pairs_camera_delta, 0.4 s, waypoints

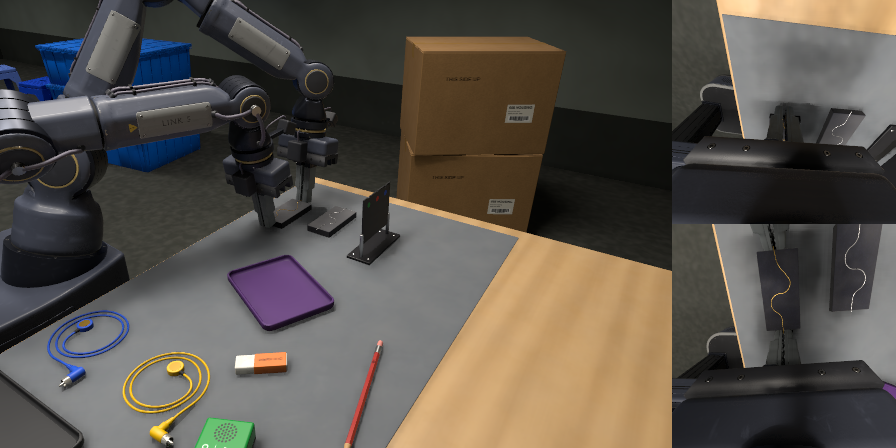R -125 -9 896, 8 80 59, 85 26 -46, 2. L -63 -56 986, -9 93 35, 85 26 -46, 3. Camera 1240, 1 -88 -48

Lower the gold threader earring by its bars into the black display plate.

R: position x=+0 y=+0 z=+1 rotation rx=+0.5 ry=+0.0 rz=-0.1 grip=-2 | L: position x=+0 y=+2 z=-3 rotation rx=-0.5 ry=-0.1 rz=+0.2 grip=-3
